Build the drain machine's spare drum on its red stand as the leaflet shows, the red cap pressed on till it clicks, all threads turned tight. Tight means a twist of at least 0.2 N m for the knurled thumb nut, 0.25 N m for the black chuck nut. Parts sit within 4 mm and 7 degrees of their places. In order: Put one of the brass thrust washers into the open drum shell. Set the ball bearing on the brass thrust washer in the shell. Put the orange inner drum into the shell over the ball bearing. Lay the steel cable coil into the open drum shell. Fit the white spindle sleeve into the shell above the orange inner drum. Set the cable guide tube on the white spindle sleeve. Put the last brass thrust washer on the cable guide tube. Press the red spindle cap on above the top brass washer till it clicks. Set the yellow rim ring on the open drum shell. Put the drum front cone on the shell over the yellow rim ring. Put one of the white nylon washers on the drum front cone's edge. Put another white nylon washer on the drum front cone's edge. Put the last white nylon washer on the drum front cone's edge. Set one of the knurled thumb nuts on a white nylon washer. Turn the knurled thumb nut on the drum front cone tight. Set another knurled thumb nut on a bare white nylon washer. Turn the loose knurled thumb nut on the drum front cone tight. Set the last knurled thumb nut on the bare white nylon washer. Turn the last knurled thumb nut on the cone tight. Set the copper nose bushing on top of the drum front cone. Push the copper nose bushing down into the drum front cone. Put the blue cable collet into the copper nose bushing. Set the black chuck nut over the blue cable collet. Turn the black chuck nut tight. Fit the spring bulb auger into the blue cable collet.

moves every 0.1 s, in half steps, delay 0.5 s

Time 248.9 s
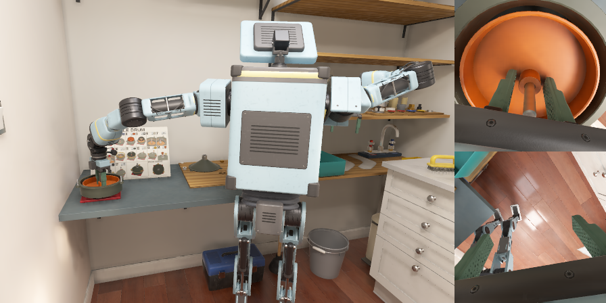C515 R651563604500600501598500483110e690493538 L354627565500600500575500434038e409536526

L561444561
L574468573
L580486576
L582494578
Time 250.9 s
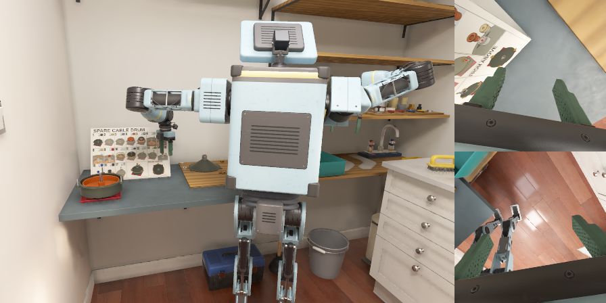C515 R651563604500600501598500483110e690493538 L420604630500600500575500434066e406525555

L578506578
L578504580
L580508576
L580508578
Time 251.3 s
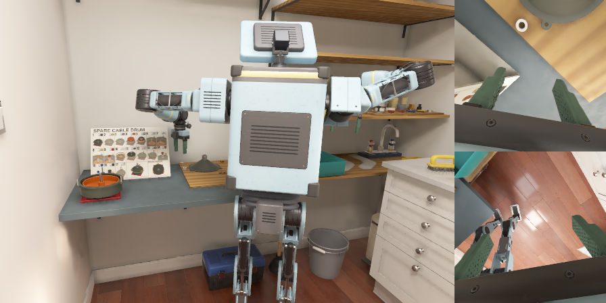C515 R651563604500600501598500483110e690493538 L437605646500600500575500434066e410528575

L578512576
L578520576e580512576
L574532573502500502500e587516570
L569542569
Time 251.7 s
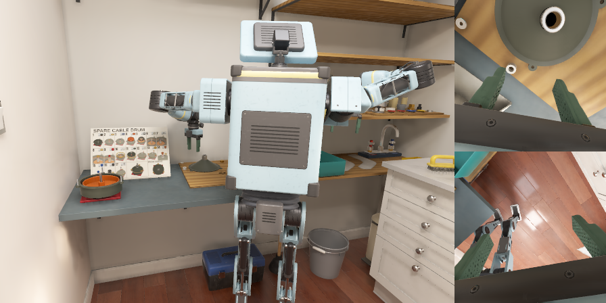C515 R651563604500600500598500483110e690493538 L455607663500600500575499434066e420530595

L555552555
L537562535
L516554520
L504536508
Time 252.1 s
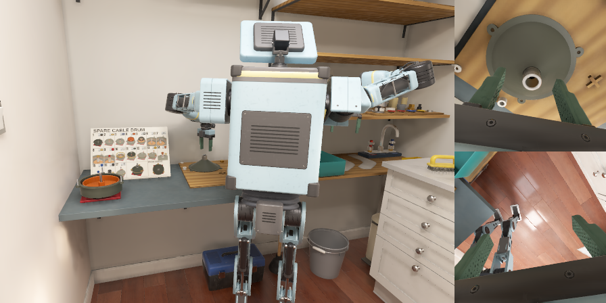C515 R651563604500600501598500483110e690493538 L472610680500600499575499434066e436534612

L498518500
L500506498
hold
hold
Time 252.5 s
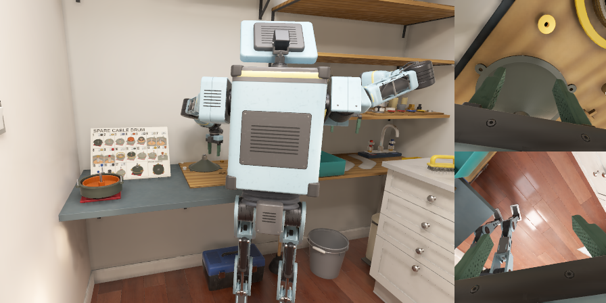C515 R651563604500600500598500483110e690493539 L483622690500600499575500434066e454541622

B500500499
B499498490
B497496473
B495493456
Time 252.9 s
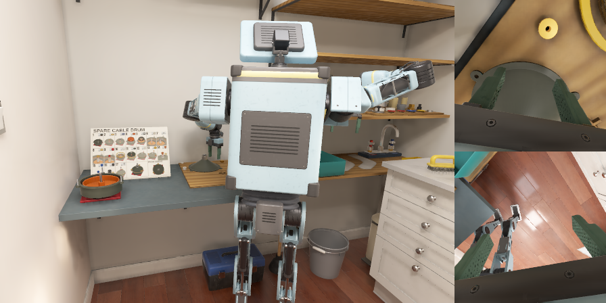C515 R651563603500600501598500483110e690493538 L483625690500600500575500434066e456544623

B494491444
B494491438
L500500500 B494491440
B494492449
B496495465
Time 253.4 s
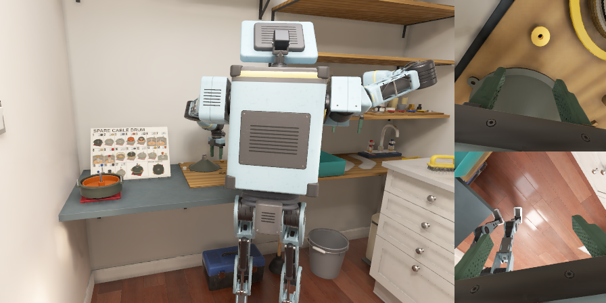C515 R653563600500600500598500479110e690493533 L488626692500600500573500432066e460544626

B498498483
hold
hold
hold
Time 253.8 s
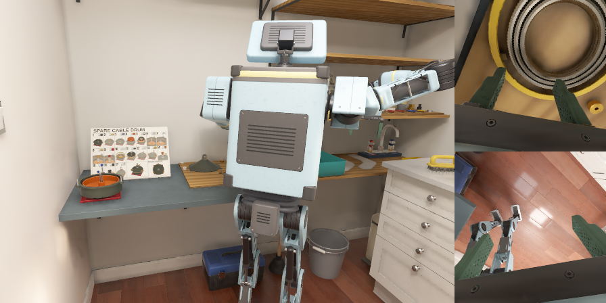C515 R666563577500600501593500462110e691493505 L520625697500600500560500420066e480544637

hold
hold
hold
hold
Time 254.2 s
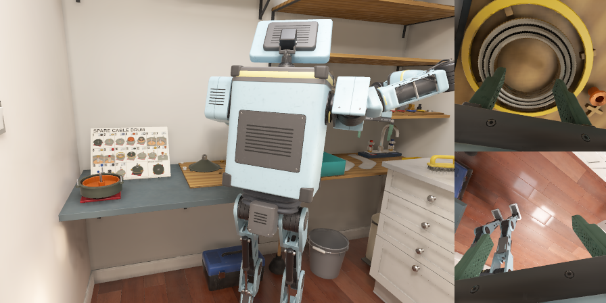C515 R670563568500600501590500456110e689493494 L532625697500600500554500416066e488544640

L499514502
L499526502
L498536501
L500540500
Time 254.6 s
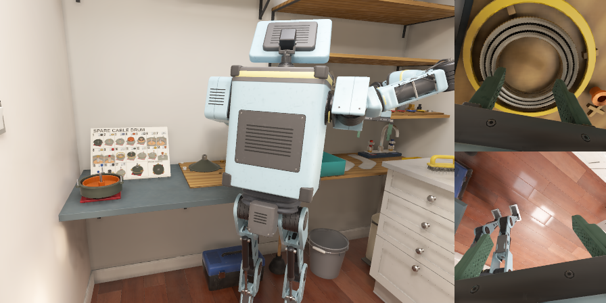C515 R670563568500600501590500456110e689493495 L532625698500600500554500416066e488544640

L500534500
L500522500500500500526
L501510502
L500506500
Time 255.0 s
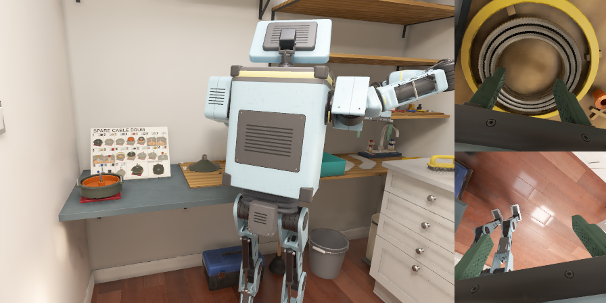C515 R670563568500600501590500456110e689493495 L531628698500600500554500416066e489545640

hold
hold
hold
hold
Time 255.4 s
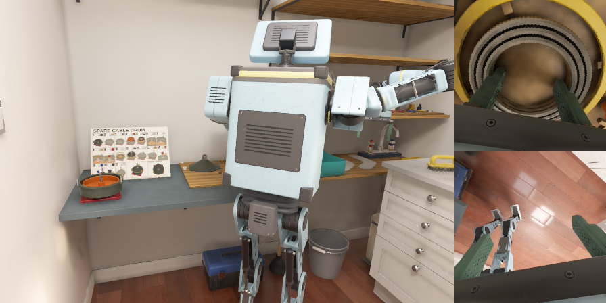C515 R670563568500600501590500456110e689493495 L531635698500600500555500416073e492550639

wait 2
L498488499
L497466497
L487434491
L473414481e429444501
L451420463e409444490
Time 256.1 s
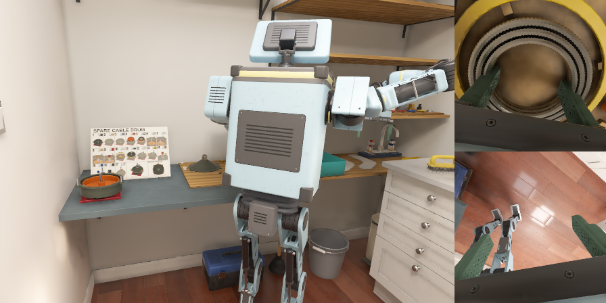C515 R670563568500600501590500456110e689493495 L531635698500600500554500416080e493550639

L434430449e395452478
L421446440e389462465
L415460434e392470456
L412474431e398476446
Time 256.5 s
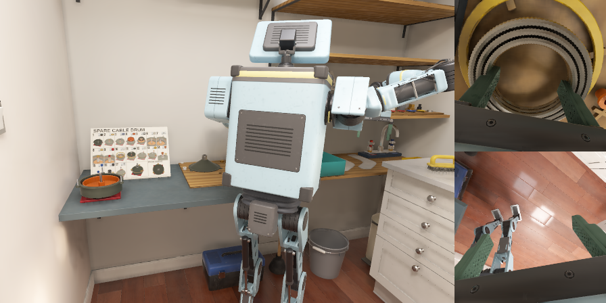C515 R670563568500600501590500456110e689493495 L529626697500600500554500416080e487546639

L409482429
L407486430
L409490429
L410490431
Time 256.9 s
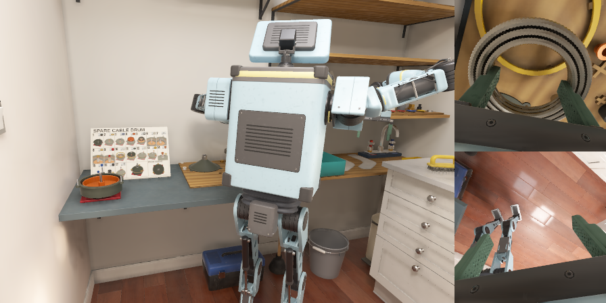C515 R670563568500600500590500456110e689493495 L515613686500600501554501416080e466536635

L410490431498500499500
L412490431
L412490431
L409490429
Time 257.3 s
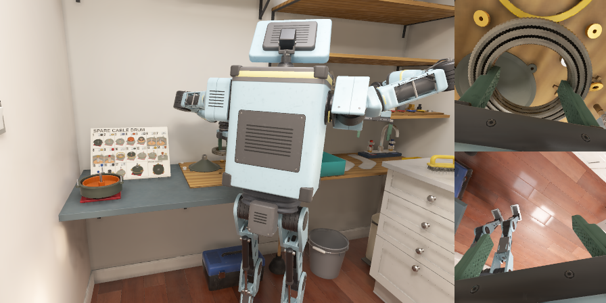C515 R670563568500600501590500456110e689493495 L495610671500600501554501416081e445531622

L410490431e455484401
L411490433
L411492433
L410488431
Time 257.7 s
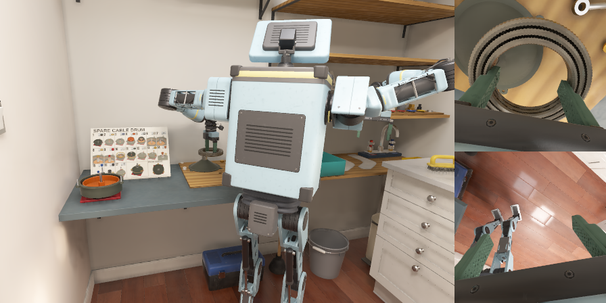C515 R670563568500600501590500456110e689493495 L476608657500600500554500416081e429528605

L412490431e484482400
L412490431500498500500e491484402
L411490433e499482406
L408492432e505482415
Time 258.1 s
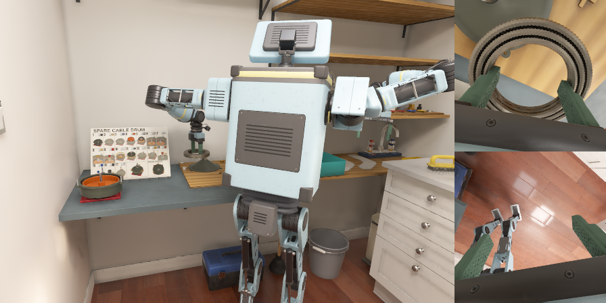C515 R670563568500600501590500456110e689493495 L456607642500600500554500416081e419524584

L411490433e509484420
L412488433e513484425
L410490431e515486433
L410490431e515490439
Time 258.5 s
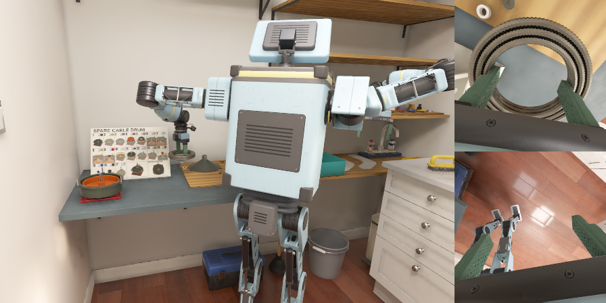C515 R670563568500600501590500456110e689492495 L437606627500600501554500416081e416520562

L411490433e515496445
L411490433e515498454
L411490433e514500462
L411490433e511504467
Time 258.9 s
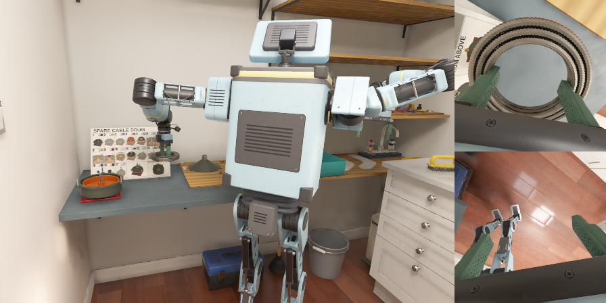C515 R670563568500600501590500456110e689493495 L417604612500600500554500416081e417516545

L410490431e509508474
L410492431e507512481
L411492433
L411496433
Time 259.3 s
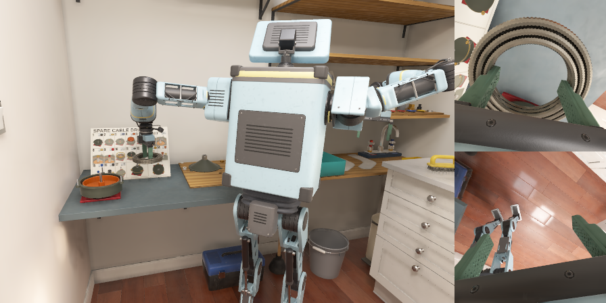C515 R670563568500600500590500456110e689493495 L398603598500600500554500416081e420515533

L411504433
L414518436
L420534443
L447552464
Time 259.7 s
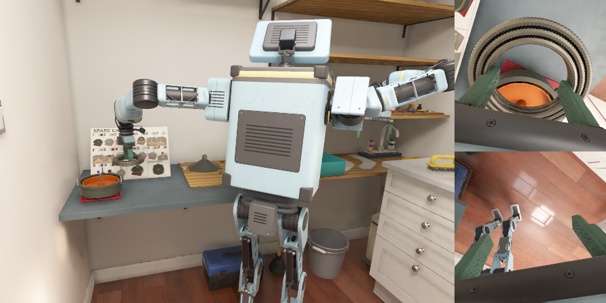C515 R670563568500600501590500456110e689493495 L378602583500600500554500416081e422518527

L474564483
L491554497
L498534501
L501514502
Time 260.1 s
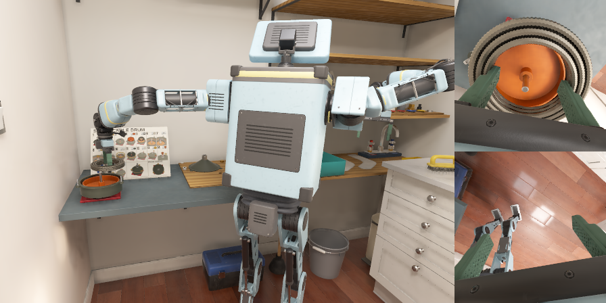C515 R670563568500600501590500456110e689493495 L359605568501600501555500416081e421524529

hold
hold
hold
hold
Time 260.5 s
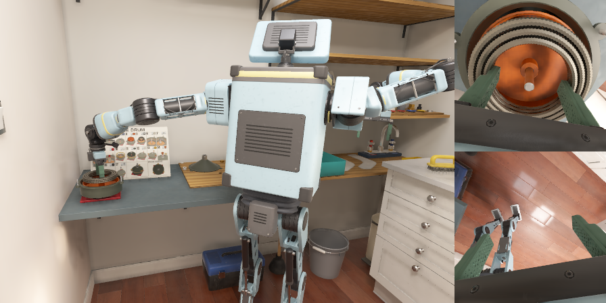C515 R669563568500600501590500456110e689493495 L354618564501600500555500416081e420535535

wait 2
L501496502
L501496504
L501500504
L501504502
L500506500
L502506499
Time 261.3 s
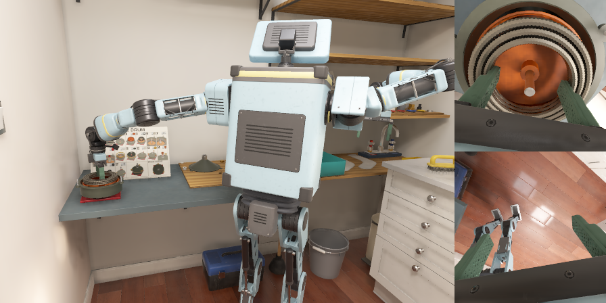C515 R670563568500600501590500456110e689493495 L354619565500600500555500416081e420537536

L502506499
L502506499
L500506500
L500506500
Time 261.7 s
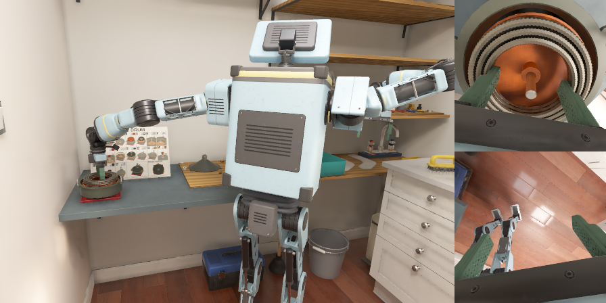C515 R670563568500600501590500456110e689493495 L354620565500600500555500416081e420538537

L500506500
L500504500
L500504500
L500506500
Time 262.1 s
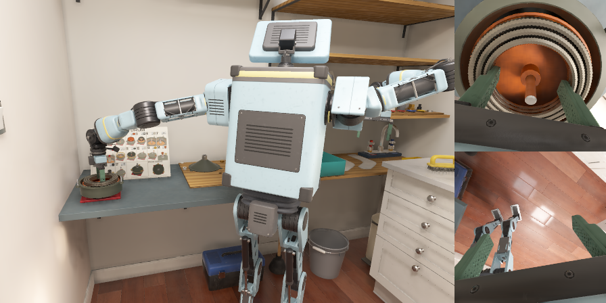C515 R670563568500600501590500456110e689493495 L354623565500600500555500416081e420539537

L500506500
L502506499
hold
hold
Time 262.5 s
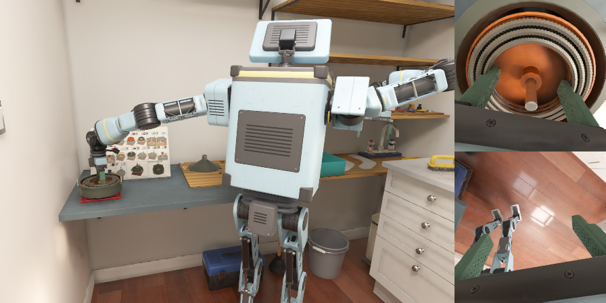C515 R670563568500600501590500456110e689493495 L354625565500600500555500416081e420541538

L500496500
hold
hold
hold
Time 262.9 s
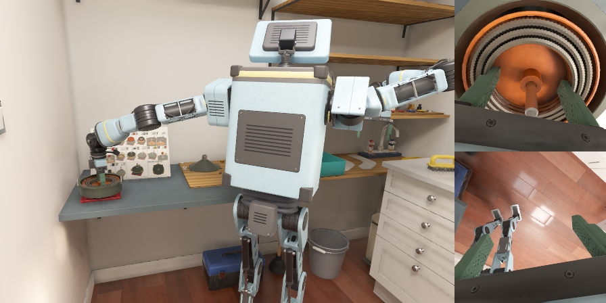C515 R669563568500600501590500456110e689493495 L354627565500600500555500416081e420542539

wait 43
L500496500500502500487
hold
hold
hold
hold
L500490500
L500472500
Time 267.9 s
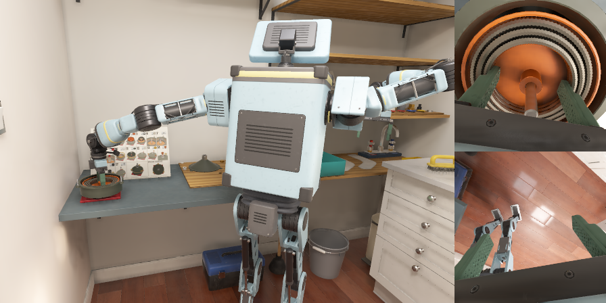C515 R670563568500600501590500456110e689493495 L354627565500600500554500416078e420542539

L502446499
L502424499500498500469
L516416510
L538418530e506426465
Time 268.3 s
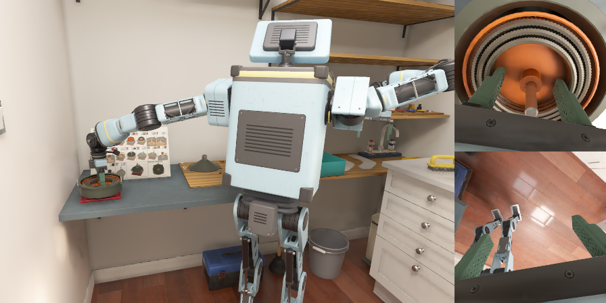C515 R670563568500600501590500456110e689493495 L354627565500600500554500416068e420542539

L561436548
L577458560500498500500
L585478566
L588488569
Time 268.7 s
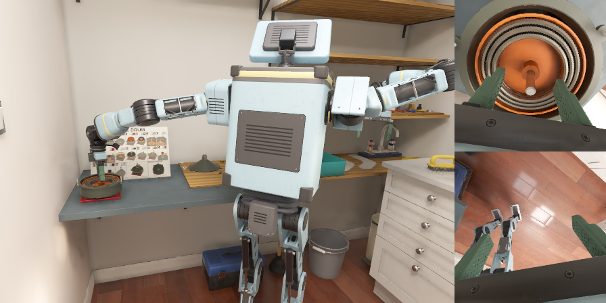C515 R670563568500600501590500456110e689493495 L354616565500600500554500416065e420535535

L587496572501498498500
L588500569
L586502570499498498500
L589504571
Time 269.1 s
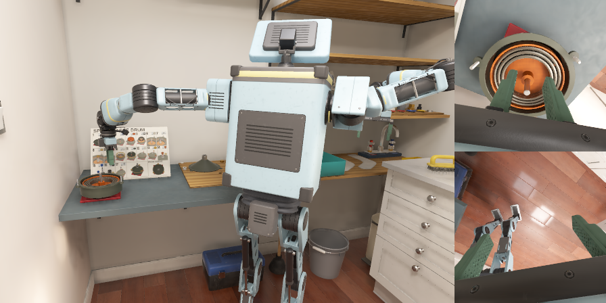C515 R670563568500600501590500456110e689492495 L365601575499600500555500416037e421521528

L587504572500498500500
L585504572e488502541
L583506573500498500500e486508550
L584508575e485510561
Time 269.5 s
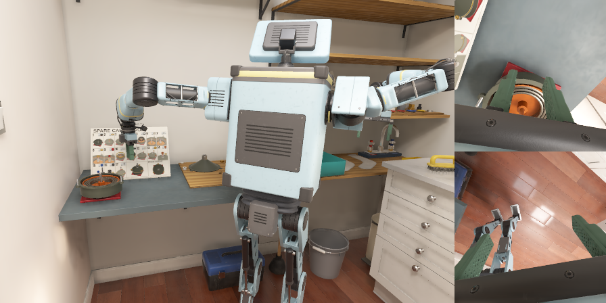C515 R670563568500600501590500456110e689492495 L384600589499600500556500417037e422515529

L580510578499498498500e486510569
L577510581502498499500e488514577
L574514584500498500500e492518582
L568518584500498500500e496522591
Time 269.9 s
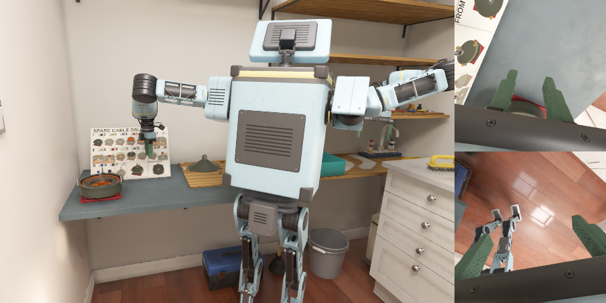C515 R670563568500600501590500456110e689493495 L403601605499600500557500418037e419513537

L559526589e503526597
L548530594502498499500
L537542593500498500500
L530552591
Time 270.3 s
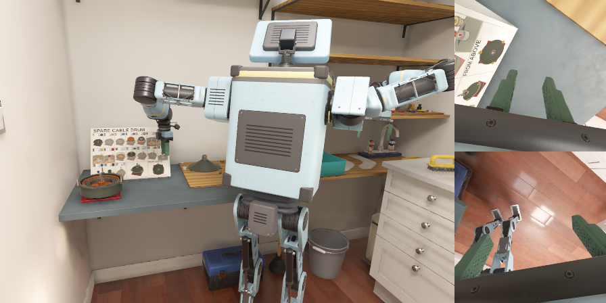C515 R670563568500600501590500456110e689493495 L421603622499600500558500419037e416516552

L523562577
L517566555
L507558531
L502542512
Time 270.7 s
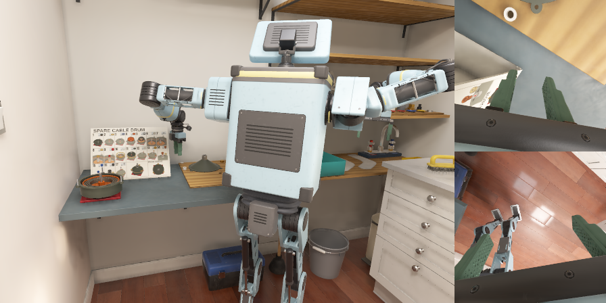C515 R670563568500600501590500456110e689493495 L434608641500600500559500420037e417521573

L501524502
L499510498
hold
hold
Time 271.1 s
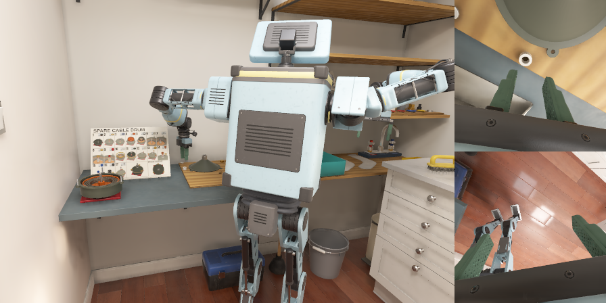C515 R670563568500600501590500456110e689493495 L439621658500600499560499420037e423527594

L498510501
L494522502
L494532502
L496532499
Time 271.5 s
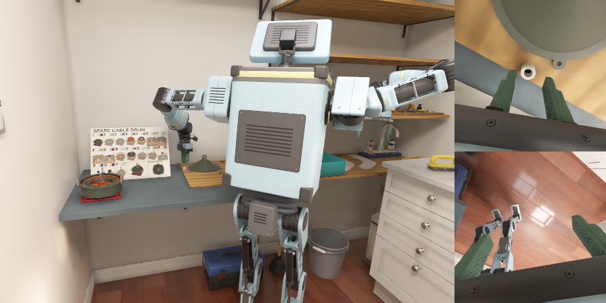C515 R670563568500600501590500456110e689493495 L440627659500600500560500420037e425528598

L498526501
L500518500
hold
hold
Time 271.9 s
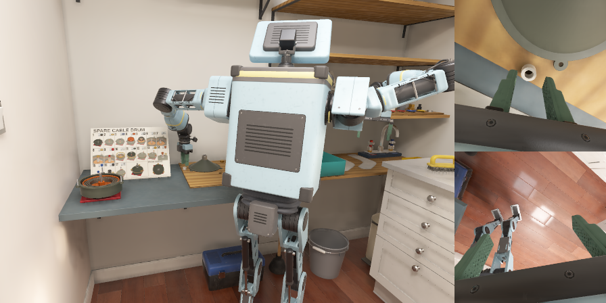C515 R670563568500600501590500456110e689493495 L439629660500600500560500420037e426529599

L500500500500498500473
hold
hold
hold
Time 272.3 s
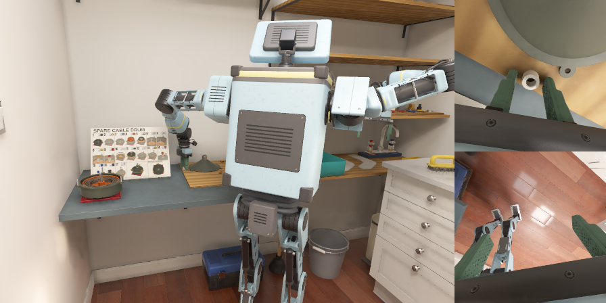C515 R670563568500600501590500456110e689493495 L439635660500600500560500420037e427531602

hold
hold
L502482499
L500462494
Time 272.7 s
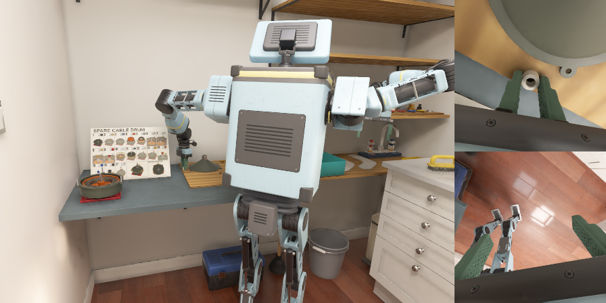C515 R670563568500600501590500456110e689493495 L439635660500600500560500420022e427531602

L497442476
L496434453
L493438429e463472413
Re500498500 L488452407e465474400
L480468395
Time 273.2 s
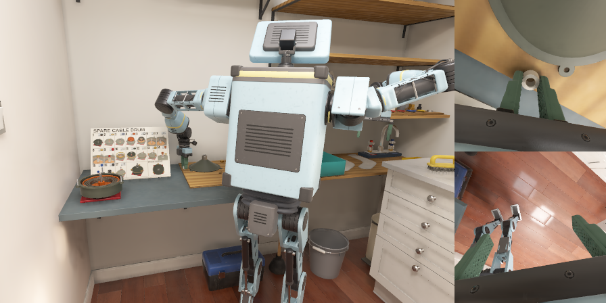C515 R670563568500600501590500456110e689493495 L439633659500600500560500420022e427530601

L471482392
L459480402
L446480406e497470401
L433480412e504474405
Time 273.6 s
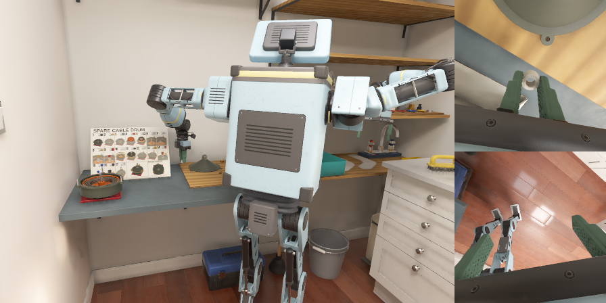C515 R670563568500600501590500456110e689493495 L437619648500600501560501420022e420525587

L427480418e509476412
L420480424e511476421
L418480429e514482429
L414480430500500500500
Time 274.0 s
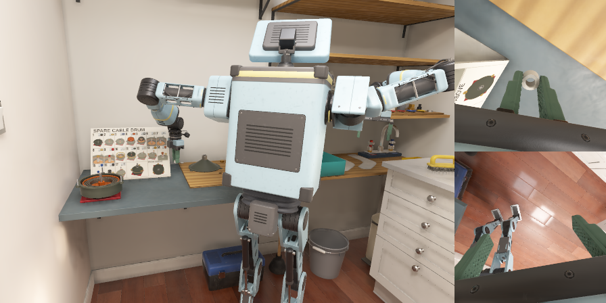C515 R670563568500600501590500456110e689493495 L430615625499600500560500420022e416517566

L412480433
L411480435
L410480438
L407480436e510512465
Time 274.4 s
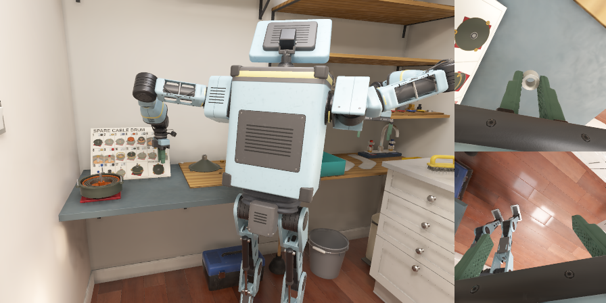C515 R670563568500600501590500456110e689493495 L413610608500600500560500420022e417512546

L409482436
L409484436
L408486438
L406492439
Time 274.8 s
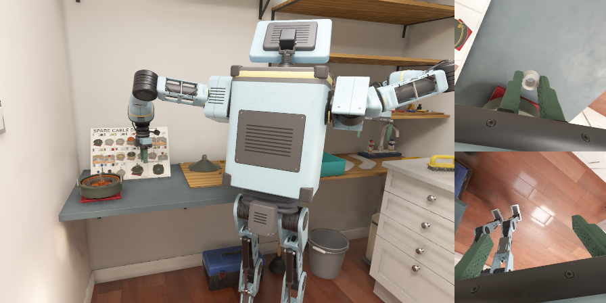C515 R670563568500600501590500456110e689493495 L394606593500600500560500420022e421510534

L410500440
L421514447
L437528457
L461534476
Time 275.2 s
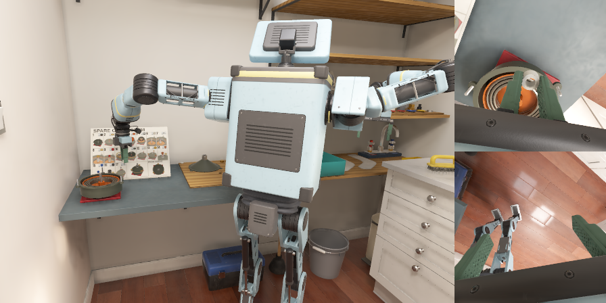C515 R670563568500600501590500456110e690494495 L375602579500600500560500420022e422513529

L484530490
L495518497
hold
hold
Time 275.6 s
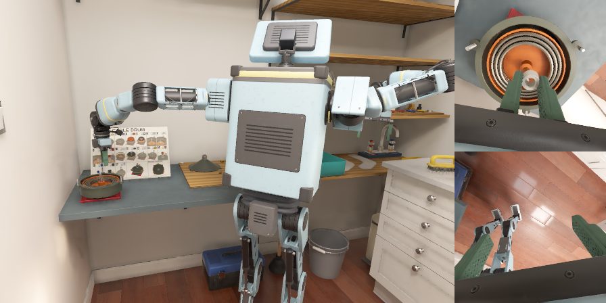C515 R670563568500600501590500456110e690494495 L357603567501600501560500420022e421521531

hold
L501502502
L501506502
L501510504
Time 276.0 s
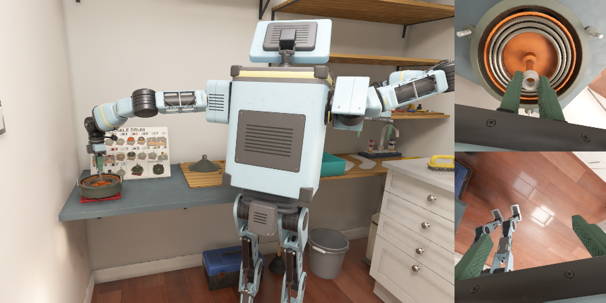C515 R670563568500600501590500456110e690493495 L353608565500600500560500420022e419527534

L501512502
L500512500
L500510500
L500508500
L501506502
